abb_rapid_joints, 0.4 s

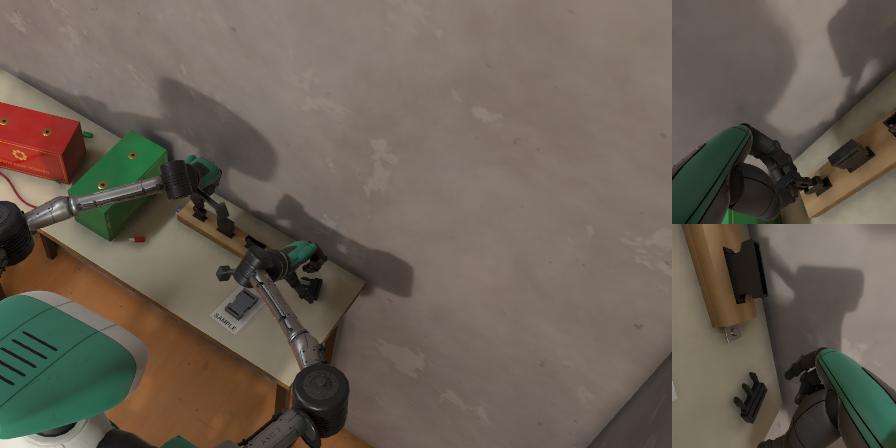R joints 95 22 -99 80 34 -75 41, 665 -114 848, 19 -58 -79, 95 31 1, 54, tips 15 0 125, 15 93 125, 6 43 74, -10 40 66, -21 39 60. L joints 85 34 -71 81 42 -78 39, 676 183 904, 1 23 -97, -100 2 -1, 7, tips 15 -35 124, 24 -57 126, 6 -57 125, -10 -43 56, -22 -42 51. Torso joints 198. Camera -225 -524 2455, 53 23 -82, 51 -86 9
T_ROB_R: MoveAbsJ [94.5,22.1,-98.7,80.4,33.7,-75.2,41.3], vmax, fine, tool0;
T_ROB_R: g_MoveTo 53.6;
T_ROB_R: Set_thumb [14.9,-0.3,124.5];
T_ROB_R: Set_index [14.9,93.4,125.5];
T_ROB_R: Set_middle [6.1,43.1,74.0];
T_ROB_R: Set_ring [-9.8,40.1,65.9];
T_ROB_R: Set_little [-21.0,39.1,60.0];
T_ROB_L: MoveAbsJ [85.5,33.7,-70.7,80.8,41.5,-78.3,39.5], vmax, fine, tool0;
T_ROB_L: g_MoveTo 6.8;
T_ROB_L: Set_thumb [15.1,-35.3,124.2];
T_ROB_L: Set_index [23.9,-57.0,125.6];
T_ROB_L: Set_middle [6.1,-57.1,125.2];
T_ROB_L: Set_ring [-9.9,-43.1,55.6];
T_ROB_L: Set_little [-21.9,-42.2,51.2];
Set_torso [198.3];

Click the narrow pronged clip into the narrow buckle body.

T_ROB_R: g_MoveTo 53.9;
T_ROB_R: Set_thumb [15.0,-0.9,124.5];
T_ROB_R: Set_index [14.9,93.6,125.5];
T_ROB_R: Set_middle [6.1,43.2,74.1];
T_ROB_R: Set_ring [-10.0,40.0,65.3];
T_ROB_R: Set_little [-20.6,39.1,60.0];
T_ROB_L: MoveAbsJ [84.4,33.7,-71.0,80.7,40.7,-77.3,40.0], vmax, fine, tool0;
T_ROB_L: g_MoveTo 0.0;
T_ROB_L: Set_thumb [16.3,-51.3,119.2];
T_ROB_L: Set_index [22.2,-49.7,123.1];
T_ROB_L: Set_middle [5.3,-50.2,121.8];
T_ROB_L: Set_ring [-10.0,-43.4,55.4];
T_ROB_L: Set_little [-21.5,-42.1,51.2];
